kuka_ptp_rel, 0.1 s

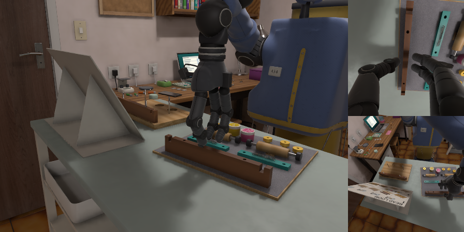R joints 129 -6 -130 79 -53 46 -13, 821 175 86, 0 0 -100, -99 -17 0, 27, tips 0 -26 176, 15 24 178, -15 25 178. Torso joints 452. Base. Camera 1281 591 319, -62 -73 -29, -76 64 0

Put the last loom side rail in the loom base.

PTP_REL {A1 -0.89, A2 0.08, A3 0.01, A4 0.12, A5 0.09, A6 -0.91, A7 0.56}
GRIP(27.8)
